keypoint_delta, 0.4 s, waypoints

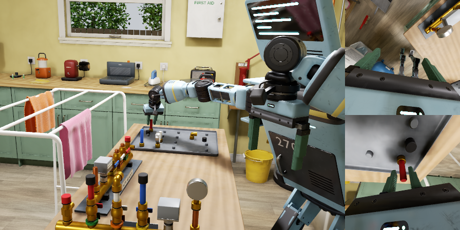R -108 495 1745, -14 92 37, -93 0 -36, 30. L 224 233 611, 0 100 0, -50 0 87, 110. Base. Camera 556, 1 25 97, 100 -4 0

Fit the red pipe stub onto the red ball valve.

R500504500478500491522500509 L500500500 B500500500
